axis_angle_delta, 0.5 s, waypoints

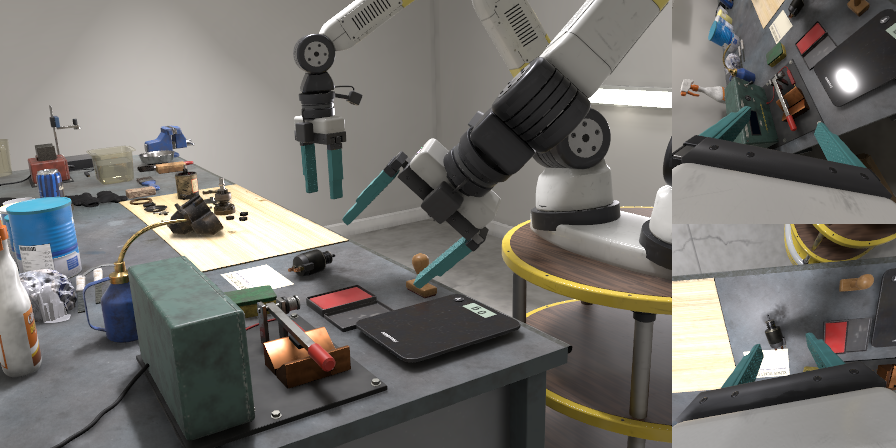R 535 -353 180, 0 1 -100, -15 99 1, 74. L 677 123 211, 33 -66 -68, -56 44 -70, 110. Camera 1096 819 470, -43 -86 -27, -89 46 -6

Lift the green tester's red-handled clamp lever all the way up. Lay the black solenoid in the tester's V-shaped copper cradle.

right position: 2.1 -3.0 -9.5; rotation: -0.15 -0.11 0.98 1.9
left position: 7.3 0.0 -10.7; rotation: -0.75 -0.07 0.66 29.6
